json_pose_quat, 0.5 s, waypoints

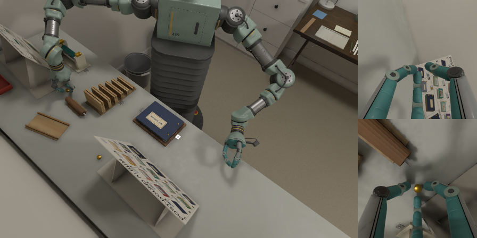R 322 -565 23, 0 1 -100, -40 -92 -1, 31, tips 0 -24 147, 20 12 146, -20 12 147. L 643 283 90, 98 -17 -8, 11 16 98, 12, tips 0 27 147, 8 -4 147, -5 -3 145. Base. Camera 1060 -15 968, -57 4 -82, -10 99 12
{"right": {"position": [0.322, -0.565, 0.023], "rotation": [0.003, -0.979, 0.202, 0.001], "gripper": 0.031, "thumb": [0.000, -0.024, 0.147], "index": [0.020, 0.012, 0.146], "middle": [-0.020, 0.012, 0.147]}, "left": {"position": [0.643, 0.283, 0.090], "rotation": [0.555, 0.520, 0.520, 0.389], "gripper": 0.012, "thumb": [0.000, 0.027, 0.147], "index": [0.008, -0.004, 0.147], "middle": [-0.005, -0.003, 0.145]}, "base": [0.000, 0.000, 0.000]}

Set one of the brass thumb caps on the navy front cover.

{"right": {"position": [0.322, -0.566, 0.015], "rotation": [0.002, -0.979, 0.203, -0.001], "gripper": 0.026, "thumb": [0.000, -0.019, 0.147], "index": [0.017, 0.010, 0.146], "middle": [-0.016, 0.010, 0.147]}, "left": {"position": [0.642, 0.283, 0.090], "gripper": 0.010, "index": [0.007, -0.004, 0.147], "middle": [-0.004, -0.002, 0.144]}}
